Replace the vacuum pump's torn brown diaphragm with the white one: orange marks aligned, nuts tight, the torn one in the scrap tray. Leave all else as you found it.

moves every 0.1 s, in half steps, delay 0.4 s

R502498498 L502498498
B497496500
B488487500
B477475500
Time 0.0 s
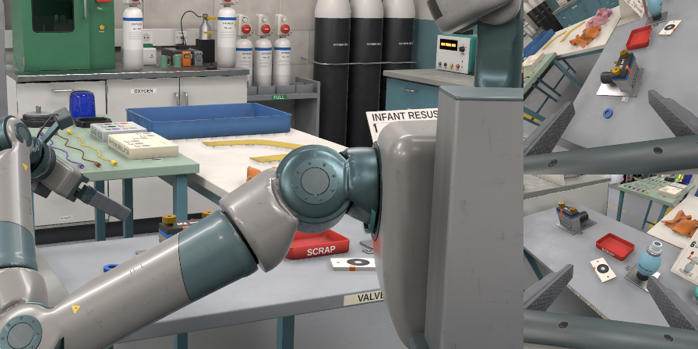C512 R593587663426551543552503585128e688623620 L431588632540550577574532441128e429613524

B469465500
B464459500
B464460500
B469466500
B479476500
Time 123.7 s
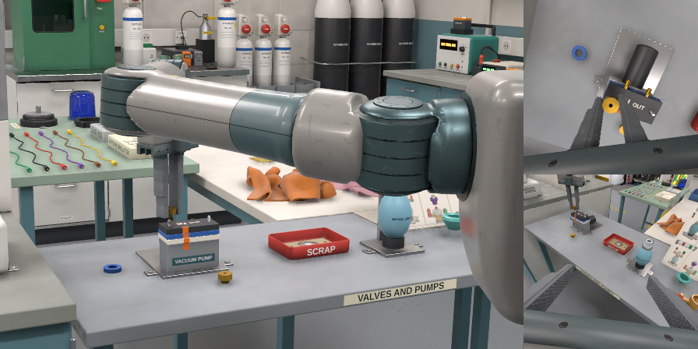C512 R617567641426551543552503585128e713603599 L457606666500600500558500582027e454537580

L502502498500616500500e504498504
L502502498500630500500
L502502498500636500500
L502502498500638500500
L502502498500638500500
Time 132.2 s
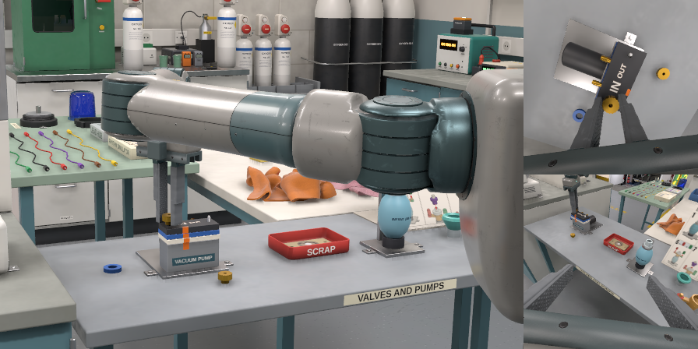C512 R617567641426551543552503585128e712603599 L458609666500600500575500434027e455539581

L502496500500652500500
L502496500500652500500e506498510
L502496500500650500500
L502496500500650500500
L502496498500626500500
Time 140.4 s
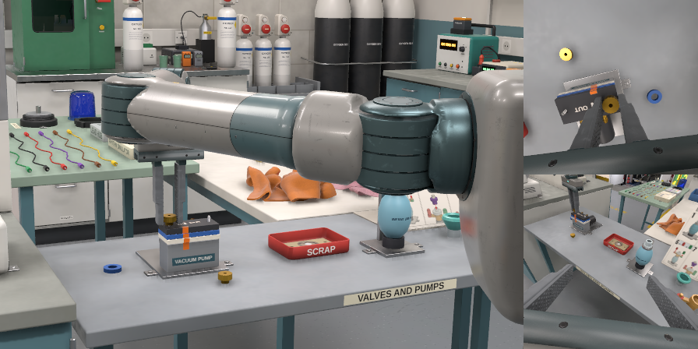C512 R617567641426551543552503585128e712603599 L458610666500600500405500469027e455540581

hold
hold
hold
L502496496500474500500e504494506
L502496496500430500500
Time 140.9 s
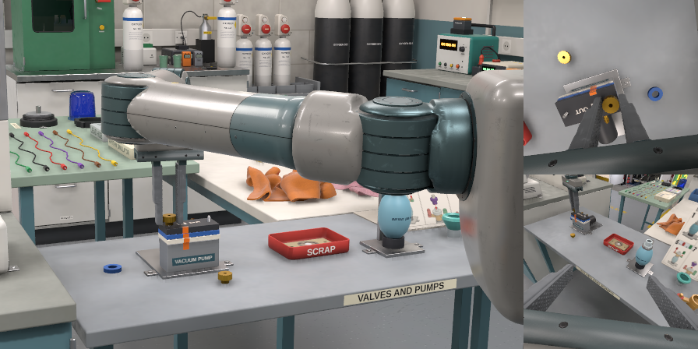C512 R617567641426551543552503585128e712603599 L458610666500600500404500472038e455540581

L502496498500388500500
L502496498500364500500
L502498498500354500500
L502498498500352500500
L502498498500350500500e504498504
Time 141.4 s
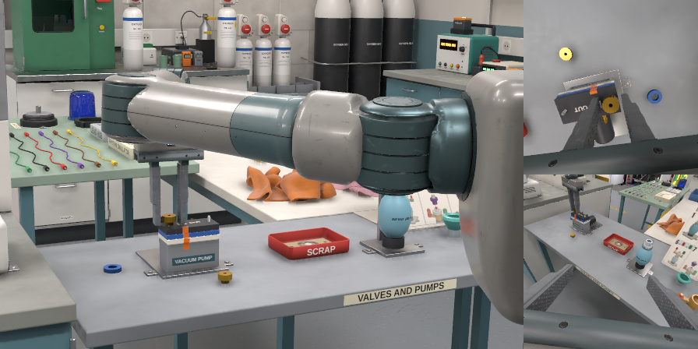C512 R617567641426551543552503585128e712603599 L458610666500600500408500460038e455539581

L502496498500350500500
L502496498500350500500
L502496498500350500500
L502496498500350500500e504498506
L502498498500348500500
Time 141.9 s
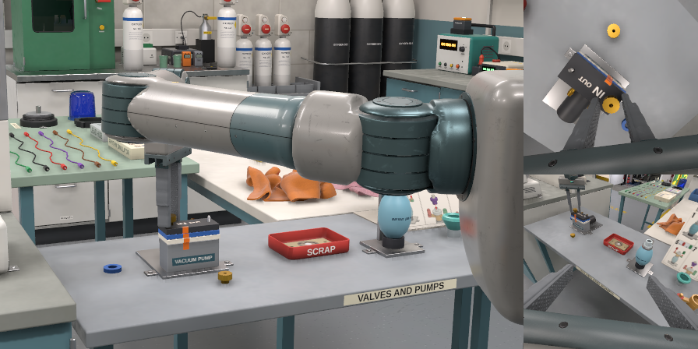C512 R617567641426551543552503585128e712603599 L457610666500600500482500402038e455540581

L502498498500348502500
L502496498500350502500
L502496498500350502500e504496502
L502496498502350500500
L502496498502350500500
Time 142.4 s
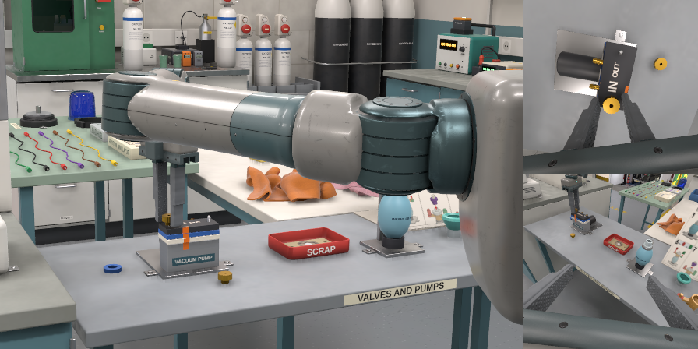C512 R617567641426551543552503585128e712603599 L457610666500600500576500435038e455539581

L502496498502350500500
L502496498500350500500
L502498498500350500500e504498504
L502498498500350500500
L502498498500350500500
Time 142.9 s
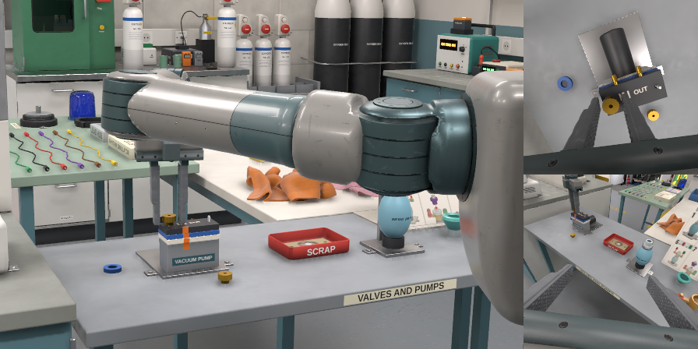C512 R617567641426551543552503585128e712603599 L457610666500600500594500534038e455539581

L502496498500350500500
L502496498500348500500e504496504
L502496498500348500500
L502496498500350500500
L502498498500374500500
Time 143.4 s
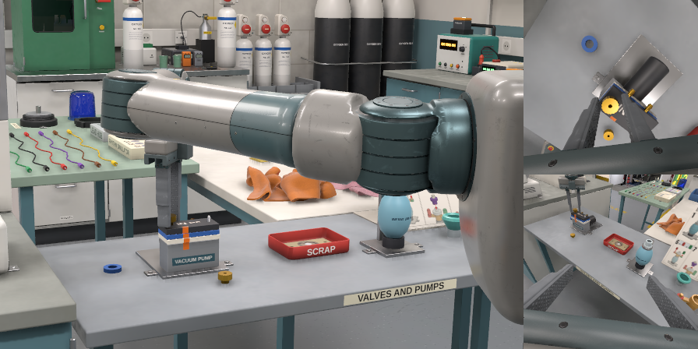C512 R617567641426551543552503585128e712603599 L458610666500600500518500598038e455538581

L502498498500420500500
hold
hold
L504496498500496500462
hold
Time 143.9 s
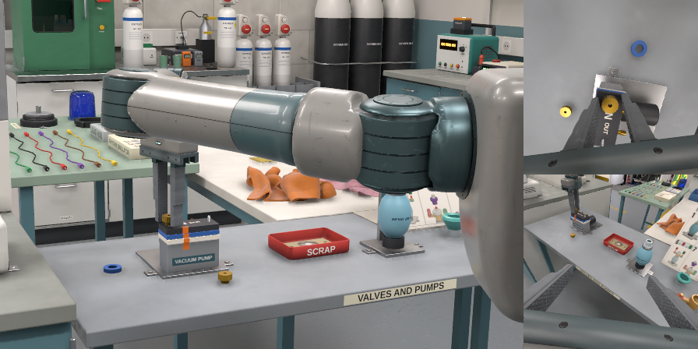C512 R617567641426551543552503585128e712603598 L457610666500600500425500567038e455538581

L502496498
hold
L502496498500526500500
L502496498500570500500
L502496498500612500500e504500504
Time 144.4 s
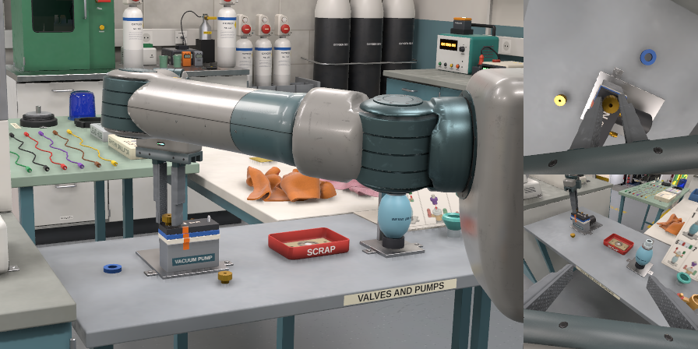C512 R617567641426551543552503585128e712603598 L458610666500600500415500553027e455538581

L502496498500636500500
L500496498500646500500
L500496498500648500500
L500496498500650500500
L500496500500650500500e506498508
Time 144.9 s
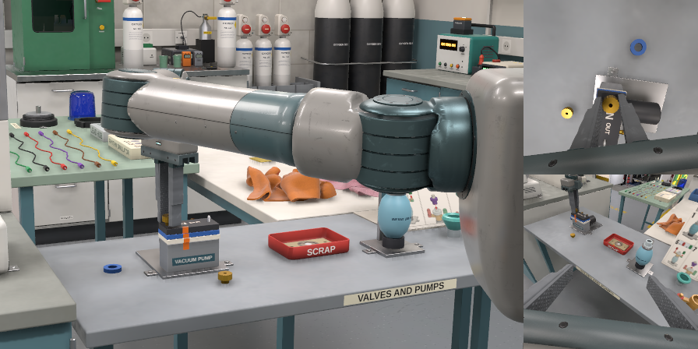C512 R617567641426551543552503585128e712603598 L458610666500600500442500581027e455538581

L500496500500650500500
L500496500500650500500
L500496500500650500500
L502496500500650500500
L502496500502652500500
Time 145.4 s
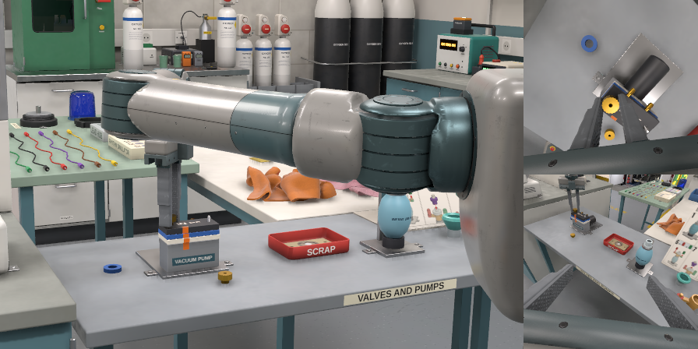C512 R617567641426551543552503585128e712603598 L458610666500600500540500592027e455539581

L502496500502652500500e502498504
L502496500500652500500
L502496500500650500500
L502496500500650500500
L502496500500650500500
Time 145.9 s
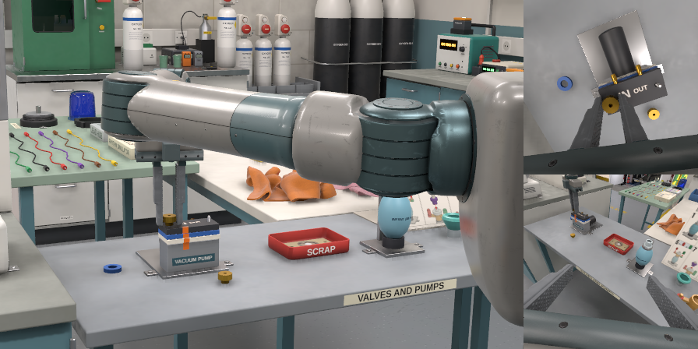C512 R617567641426551543552503585128e712603599 L458610666500600500599500512027e455539581

L502496500500650500500
L502496500500650500500
L502496500500650500500e504500506
L502496500500652500500
L504496500500652500500
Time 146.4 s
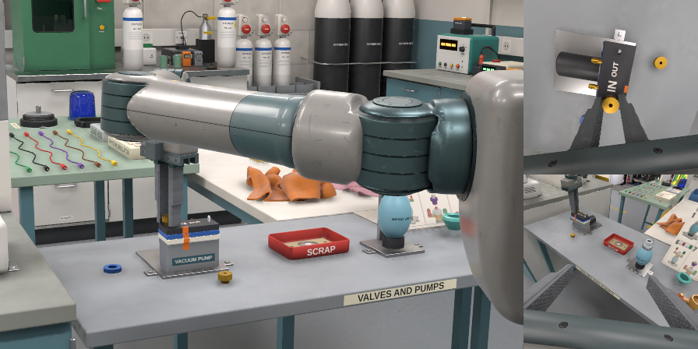C512 R617567641426551543552503585128e712603599 L457610666500600500560500420027e455539581

L504496500500650500500
L504496498500650500500
L502496498500650500500e504500506
L502496498500626500500
L502496498500582500500
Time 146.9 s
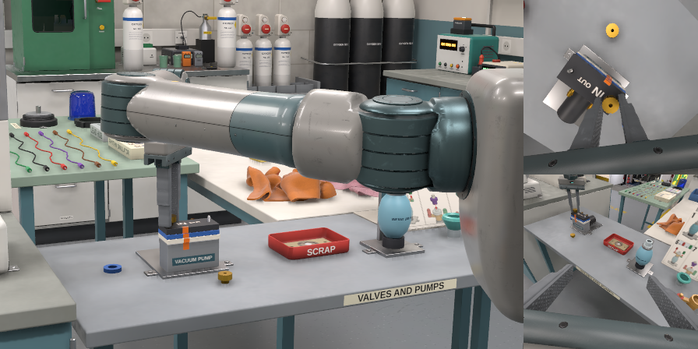C512 R617567641426551543552503585128e712603598 L457610666500600500461500408027e454539581

hold
hold
hold
hold
L502496498500500500511
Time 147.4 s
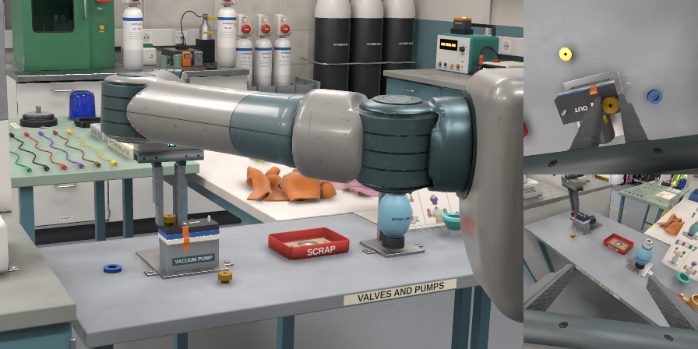C512 R618567641426551543552503585128e712603598 L458610666500600500405500469027e454540581

hold
L502496498500492500500
L502498498500454500500
L502498498500408500500
L502498498500374500500
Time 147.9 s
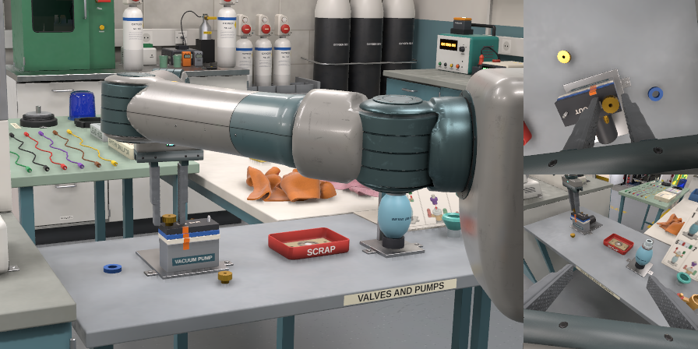C512 R617567641426551543552503585128e712603598 L458610666500600500404500472038e454540581

Re498502502 L502496498500358500500e504496508
L502496498500352500500
L502496498500350500500
L502496498500350500500
L502498496500350500500
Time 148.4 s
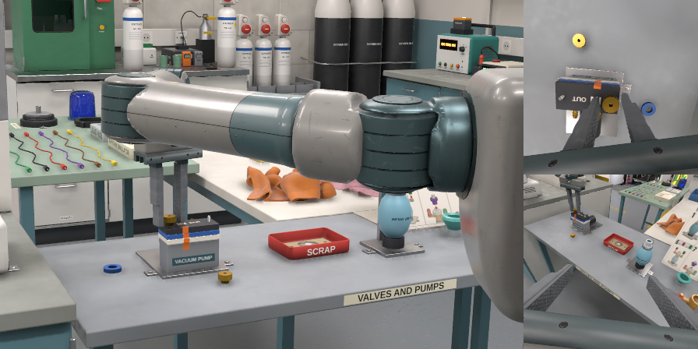C512 R617567641426551543552503585128e712603598 L457610666500600500428500430038e455540581

L502498496500350500500e504496506
L502498498500350500500
L502496498500350500500
L502496498500350500500
L502496498500348500500
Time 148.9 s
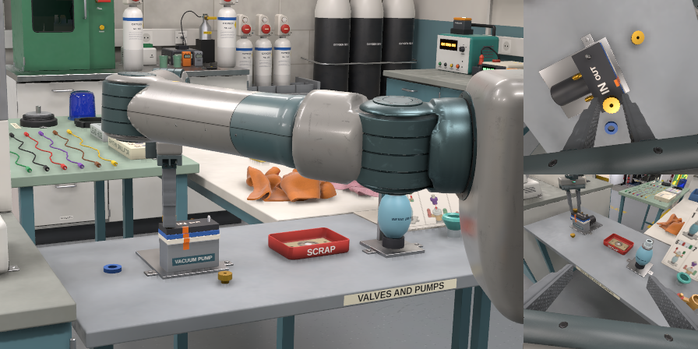C512 R617567641426551543552503585128e712603599 L458610666500600500524500403038e455539581

L502498498500348500500
L502498498500350500500e504494504
L502498498500350502500
L502496498500350502500
L504496498502350502500
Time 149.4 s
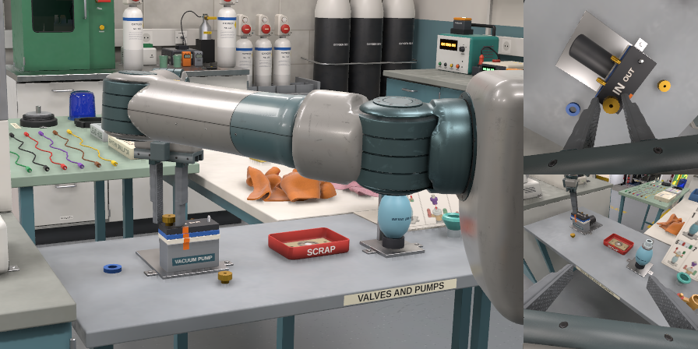C512 R617567641426551543552503585128e712603599 L458610666500600500593500462038e455539581

L502496498502350500500
L502496498502350500500
L502496498500350500500
L502496498500350500500e506494510
L502498498500350500500
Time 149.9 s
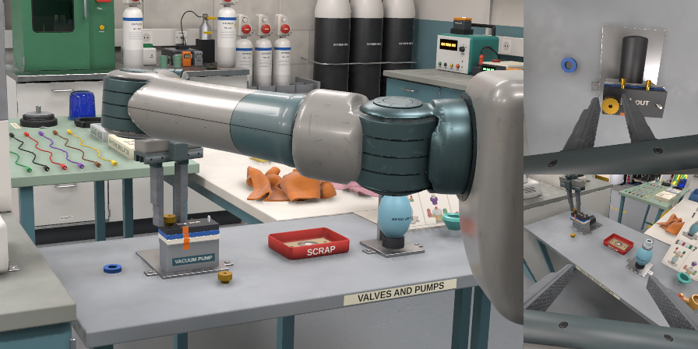C512 R617567641426551543552503585128e712603599 L458610666500600500572500569038e455538581

L502496498500348500500
L502496498500348500500
L502496498500356500500
L502498498500396500500
L502498498500442500500
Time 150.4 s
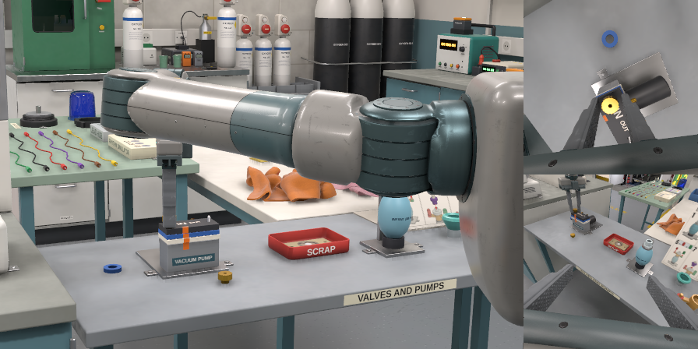C512 R617567641426551543552503585128e712603599 L458610666500600500477500597038e455538581

hold
L502496498500494500462
hold
hold
hold
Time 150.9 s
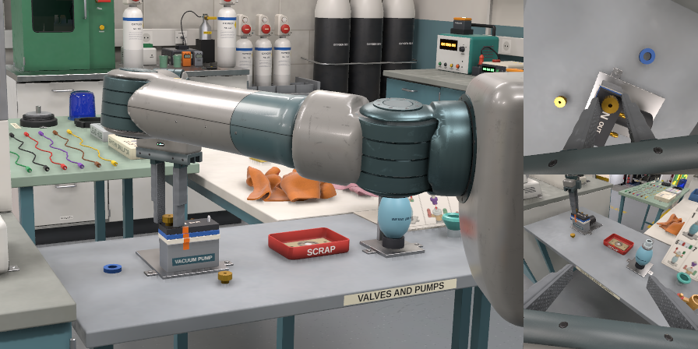C512 R617567641426551543552503585128e712603599 L458610666500600500416500554038e455538581

L502496498500508500500
L502496498500544500500
L502496498500586500500
L502496498500620500500
L502496498500636500500e504500506
L502496498500642500500
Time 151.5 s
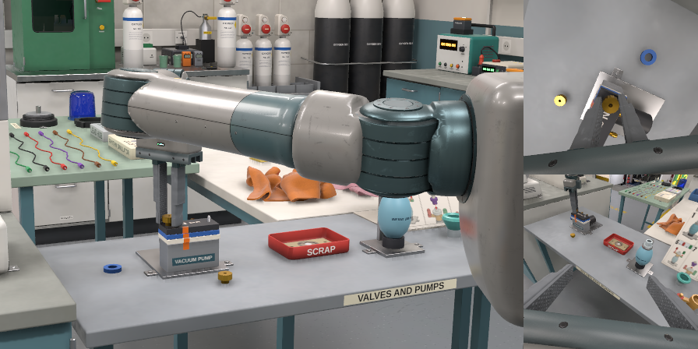C512 R617567641426551543552503585128e712603599 L458610666500600500415500553027e455538581

L500496498500642500500
L500496498500644500500
L500496500500644500500
L500496500500644500500e504500504
L500496500500642500500
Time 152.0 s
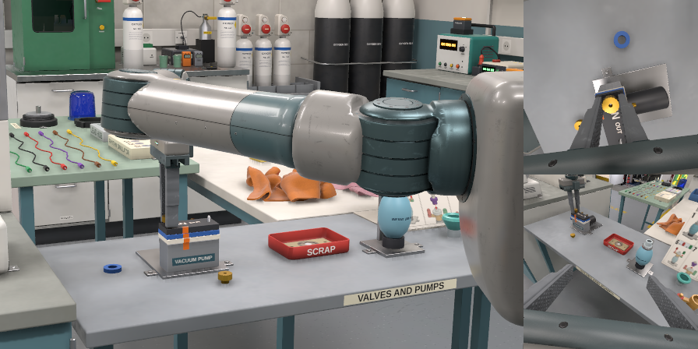C512 R617567641426551543552503585128e712603599 L458610666500600500475500597027e455538581

L500496500500642500500
L502496500500644500500
L502496500500644500500
L502496500500644500500e504500504
L502496500500644500500
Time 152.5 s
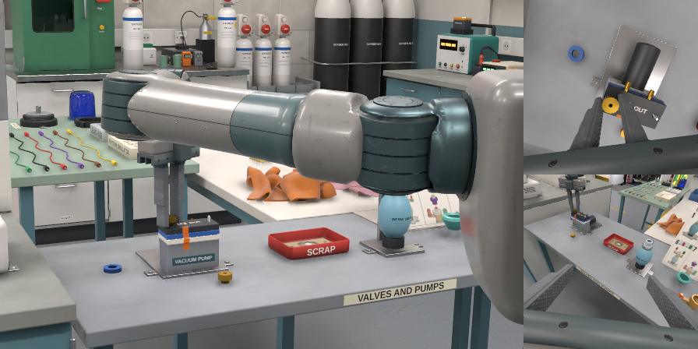C512 R617567641426551543552503585128e712603599 L458610666500600500567500574027e455539581

L502496500500644500500
L502496500500644500500
L502496500500642500500
L502496500500642500500e504500504
L502496500500644500500
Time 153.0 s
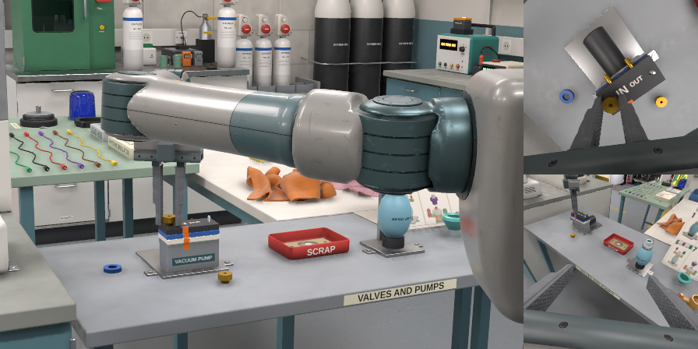C512 R617567641426551543552503585128e712603599 L458610666500600500599500483027e455539581

L502496500500644500500
L502496500500644500500
L504496500500644500500
L504496500500644500500e506496510
L504496500500644500500
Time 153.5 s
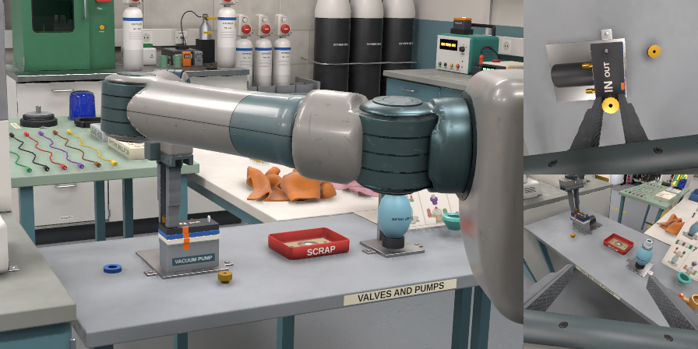C512 R617567641426551543552503585128e712603599 L457610666500600500540500408027e454539581

L502496498500636500500
L502496498500600500500
hold
hold
L502496498500510500500
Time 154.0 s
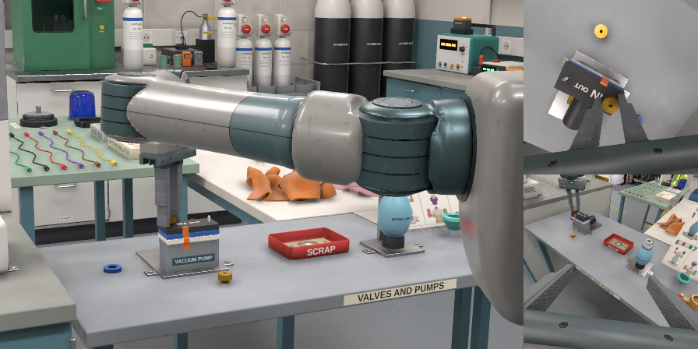C512 R617567641426551543552503585128e712603599 L457610666500600500445500417027e455539581

hold
hold
hold
L502496498500530500500
L502496498500552500500
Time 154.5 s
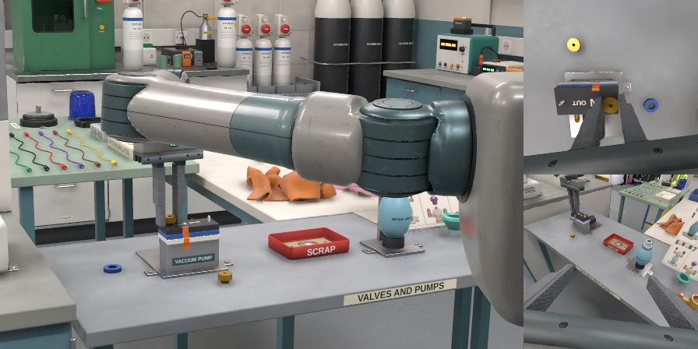C512 R617567641426551543552503585128e712603599 L458610666500600500415500447025e455539581

L502496498500552500500
hold
hold
hold
hold
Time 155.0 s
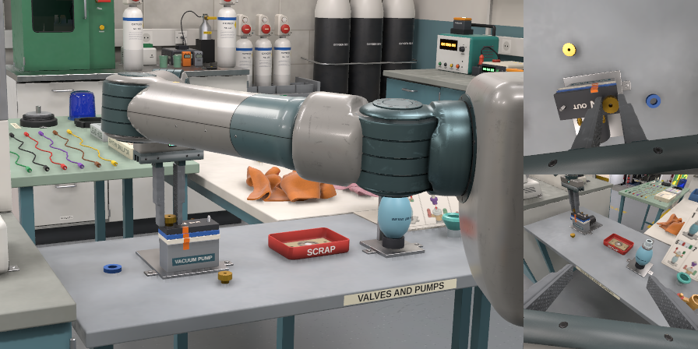C512 R617567641426551543552503585128e712603599 L458610666500600500408500460025e455540581

hold
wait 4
L504496496500532500500
L504496496500554500500
L504496496500554500500
L502496498
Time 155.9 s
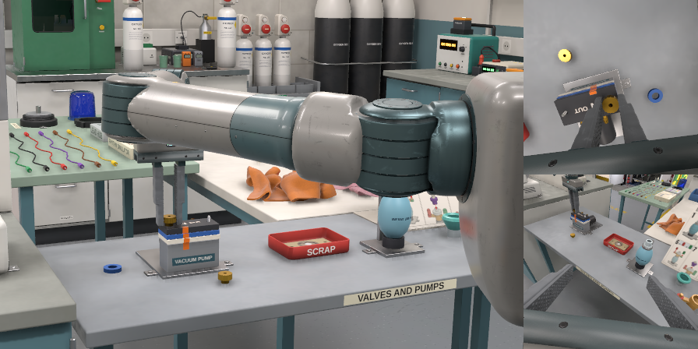C512 R617567641426551543552503585128e712603599 L458610666500600500405500469025e455540581

hold
L502496498502508500500
hold
hold
hold
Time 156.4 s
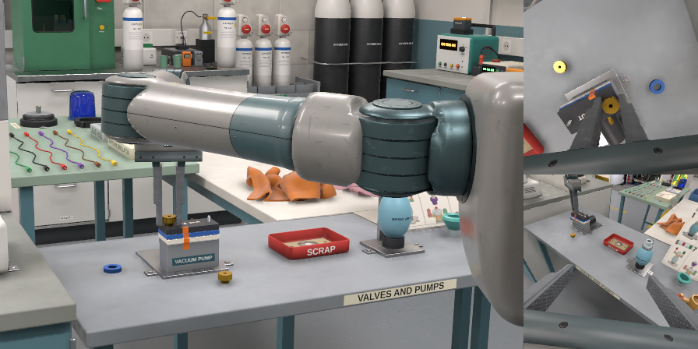C512 R617567641426551543552503585128e712603599 L458610666500600500400500491027e455540581

L502496498500502500519
hold
hold
L502496498
hold
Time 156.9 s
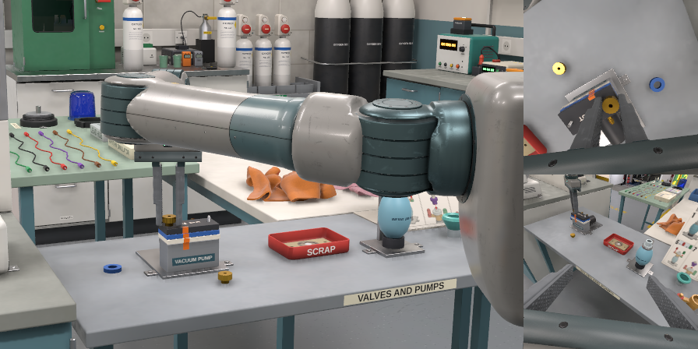C512 R617567641426551543552503585128e712603599 L458610666500600500400500493027e454540580

hold
L502478498500490502500
L502458498500478502500
L502440498500468500500
L504436498500456500500
L502450498500426500500e506480508
L502470498500392500500e506482510
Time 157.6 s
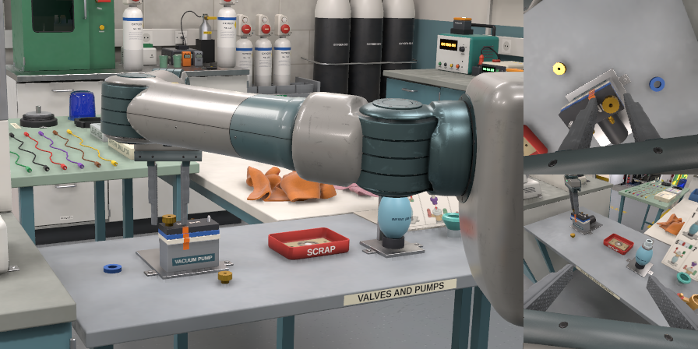C512 R617567641426551543552503585128e712603599 L458610666500600500400500494046e454540581

L502486498500368500500
L502496498500356500500
L502498498500352500500
L506498496500356500510
L520502488500384500500
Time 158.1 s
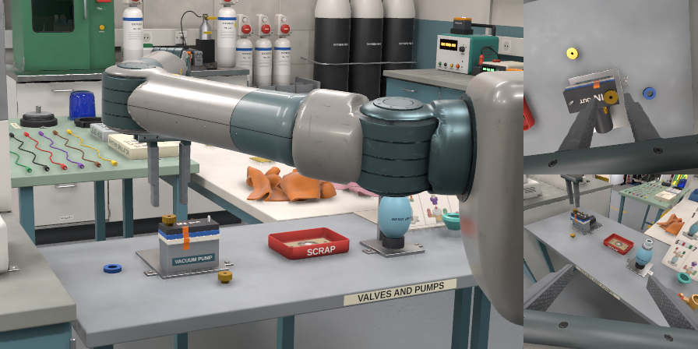C512 R617567641426551543552503585128e712603599 L458600666500600500411500455046e455536581

L538508477500416500500
L555514469500438500500
L567518463502446500500
L573520459500448500500e488506478
L577522457500448500500e490504482
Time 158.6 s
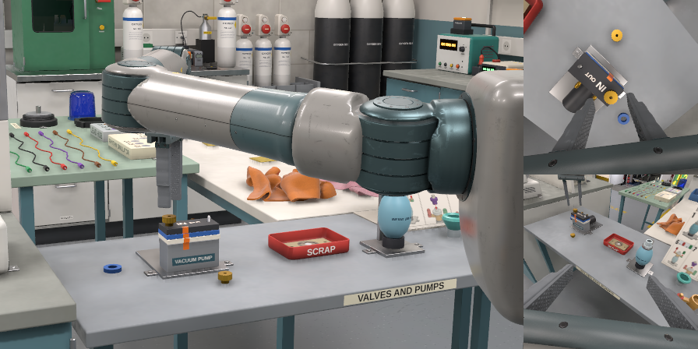C512 R617567641426551543552503585128e712603599 L458599666500600500487500401056e455535581

L577522457500448498500e494500490
L577522459500448498500e496504494
L573524461500448498500
L565532463500448500500
L548546473500448500500
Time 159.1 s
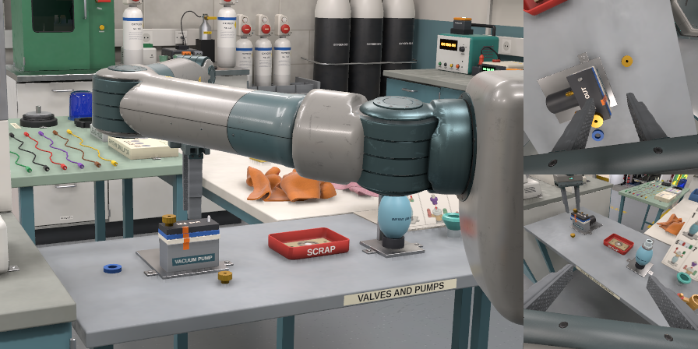C512 R617567641426551543552503585128e712603599 L469603660499600500524500403056e452537576

L530558481500450498500
L514560490500456498500
L506552496500464498500
L504534498500478500500
hold
